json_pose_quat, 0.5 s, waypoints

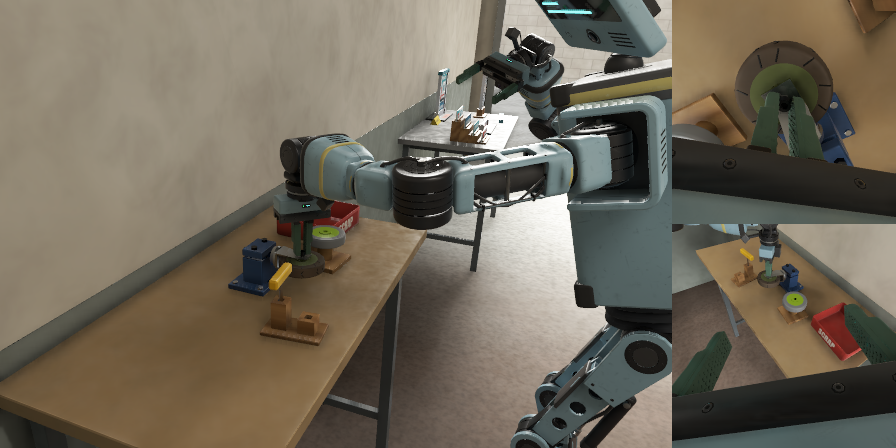R 384 -55 416, 37 83 -41, 92 -27 28, 110. L 543 443 110, 0 0 -100, 52 85 0, 11. Base. Camera -107 1252 593, 53 -76 -38, -81 -58 3
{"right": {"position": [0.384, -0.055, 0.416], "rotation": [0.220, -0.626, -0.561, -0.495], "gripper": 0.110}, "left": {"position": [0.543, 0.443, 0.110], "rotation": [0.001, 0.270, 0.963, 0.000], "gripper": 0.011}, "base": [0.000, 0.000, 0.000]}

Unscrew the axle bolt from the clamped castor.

{"left": {"position": [0.544, 0.443, 0.111], "rotation": [0.002, 0.679, 0.734, 0.001], "gripper": 0.022}}
